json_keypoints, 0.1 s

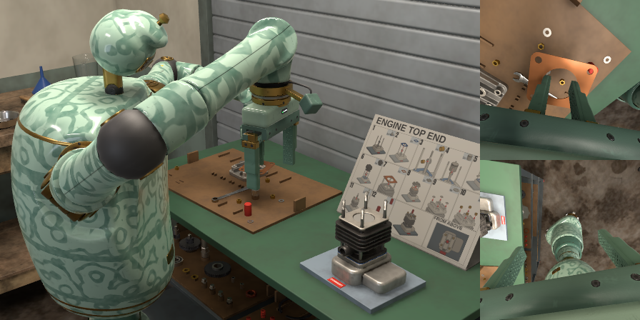R 400 -231 417, 0 0 -100, -44 -90 0, 110. L 307 461 139, 0 0 -100, -35 -94 0, 29. Base. Camera 470 -1203 833, -12 92 -38, 99 12 -3
{"right": {"points": [399.7, -230.4, 537.2, 428.3, -172.3, 417.1, 371.1, -289.0, 417.3]}, "left": {"points": [306.8, 460.3, 259.2, 298.6, 437.8, 139.1, 315.5, 483.5, 139.3]}, "base": [0.0, 0.0, 0.000]}

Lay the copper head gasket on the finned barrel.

{"right": {"points": [399.5, -230.8, 537.1, 428.1, -172.5, 417.0, 370.8, -289.3, 417.1]}, "left": {"points": [351.6, 421.7, 283.8, 342.2, 398.5, 163.7, 363.3, 444.3, 163.8]}, "base": [0.1, 0.1, 0.000]}
